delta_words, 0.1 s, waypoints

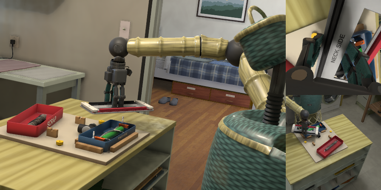R -71 445 1802, 0 100 0, 53 0 -85, 56. Camera 575, 3 22 98, 99 -11 0

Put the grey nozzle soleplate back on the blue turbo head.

R left 23 down 1 near 93 tipnear 1 ccw 21 close 10
